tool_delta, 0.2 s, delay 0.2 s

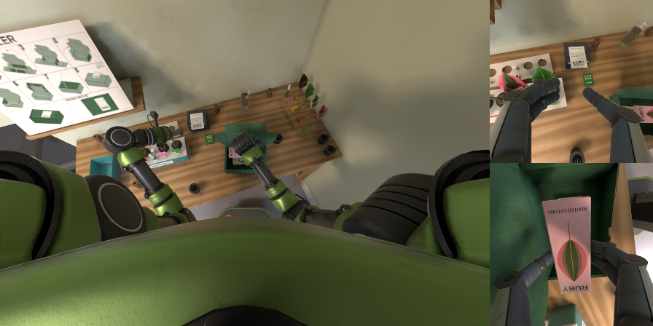R -8 782 367, 0 100 0, 2 0 -100, 50, tips 0 -33 145, 12 34 147, -12 34 147. L -320 619 391, 0 77 64, 100 0 0, 34, tips 0 26 145, 12 -25 147, -12 -25 146. Base. Head 0 69. Camera 910, 0 93 36, 100 0 0

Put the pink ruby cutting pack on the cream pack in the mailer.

R505501511500500500485t500508499i500492499m500493499 L517513512502497499518t500513500i500487500m500487500 B500500500
